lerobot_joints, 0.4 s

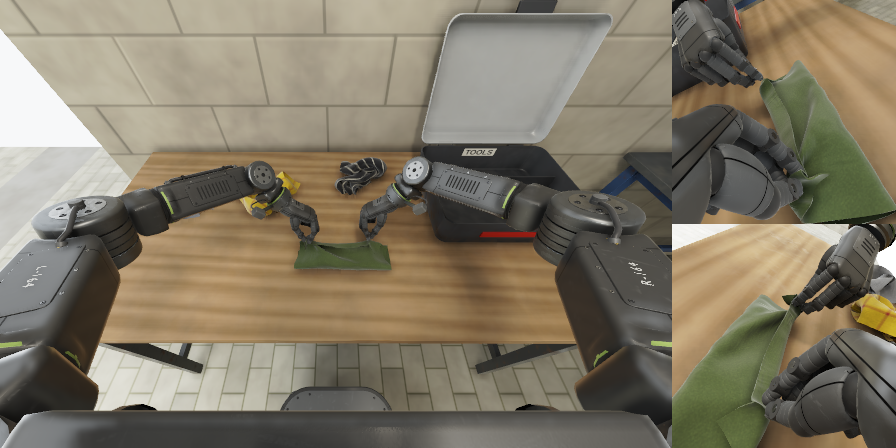R joints 74 32 -96 69 125 -60 -58, 515 -93 59, -29 3 -96, 10 100 1, 0, tips 14 38 104, 20 44 106, 5 41 105, -8 34 52, -18 33 47. L joints 72 32 -94 72 120 -59 -53, 506 81 55, -29 -2 -96, -10 99 1, 0, tips 13 -37 103, 20 -48 105, 5 -45 104, -8 -36 47, -18 -35 43. Torso joints 760. Base. Head 0 52. Camera 130 0 602, 61 0 -79, 0 -100 0
{"right_j1.pos": 74.2, "right_j2.pos": 32.2, "right_j3.pos": -96.4, "right_j4.pos": 69.5, "right_j5.pos": 125.1, "right_j6.pos": -60.5, "right_j7.pos": -57.7, "right_grip.pos": 0, "right_thumb_x.pos": 13.7, "right_thumb_y.pos": 38.2, "right_thumb_z.pos": 103.7, "right_index_x.pos": 20.4, "right_index_y.pos": 44.2, "right_index_z.pos": 105.5, "right_middle_x.pos": 5.4, "right_middle_y.pos": 41.1, "right_middle_z.pos": 104.9, "right_ring_x.pos": -8.4, "right_ring_y.pos": 34.1, "right_ring_z.pos": 52.1, "right_little_x.pos": -18.0, "right_little_y.pos": 33.2, "right_little_z.pos": 47.1, "left_j1.pos": 72.3, "left_j2.pos": 32.1, "left_j3.pos": -93.9, "left_j4.pos": 72.4, "left_j5.pos": 120.5, "left_j6.pos": -59.5, "left_j7.pos": -53.3, "left_grip.pos": 0, "left_thumb_x.pos": 13.3, "left_thumb_y.pos": -36.7, "left_thumb_z.pos": 102.9, "left_index_x.pos": 20.2, "left_index_y.pos": -47.7, "left_index_z.pos": 104.9, "left_middle_x.pos": 5.1, "left_middle_y.pos": -45.4, "left_middle_z.pos": 103.7, "left_ring_x.pos": -8.5, "left_ring_y.pos": -36.1, "left_ring_z.pos": 47.0, "left_little_x.pos": -18.3, "left_little_y.pos": -35.0, "left_little_z.pos": 42.8, "t1.pos": 759.5, "forward.pos": 0.0, "left.pos": 0.0, "turn_left.pos": 0.0, "pan.pos": 0.0, "tilt.pos": 52.0}

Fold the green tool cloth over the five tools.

{"right_j1.pos": 74.2, "right_j2.pos": 32.2, "right_j3.pos": -96.4, "right_j4.pos": 69.5, "right_j5.pos": 125.1, "right_j6.pos": -60.5, "right_j7.pos": -57.7, "right_grip.pos": 0, "right_thumb_x.pos": 13.7, "right_thumb_y.pos": 40.2, "right_thumb_z.pos": 102.7, "right_index_x.pos": 19.4, "right_index_y.pos": 41.2, "right_index_z.pos": 104.5, "right_middle_x.pos": 5.2, "right_middle_y.pos": 39.8, "right_middle_z.pos": 104.2, "right_ring_x.pos": -8.4, "right_ring_y.pos": 34.9, "right_ring_z.pos": 50.9, "right_little_x.pos": -17.8, "right_little_y.pos": 34.2, "right_little_z.pos": 46.4, "left_j1.pos": 71.4, "left_j2.pos": 30.2, "left_j3.pos": -93.3, "left_j4.pos": 68.2, "left_j5.pos": 121.8, "left_j6.pos": -61.5, "left_j7.pos": -55.2, "left_grip.pos": 0, "left_thumb_x.pos": 14.2, "left_thumb_y.pos": -49.9, "left_thumb_z.pos": 97.1, "left_index_x.pos": 18.4, "left_index_y.pos": -39.5, "left_index_z.pos": 101.9, "left_middle_x.pos": 4.8, "left_middle_y.pos": -40.2, "left_middle_z.pos": 101.0, "left_ring_x.pos": -8.6, "left_ring_y.pos": -35.5, "left_ring_z.pos": 47.4, "left_little_x.pos": -17.7, "left_little_y.pos": -34.2, "left_little_z.pos": 43.5, "t1.pos": 759.5, "forward.pos": 0.0, "left.pos": 0.0, "turn_left.pos": 0.0, "pan.pos": 0.0, "tilt.pos": 51.9}
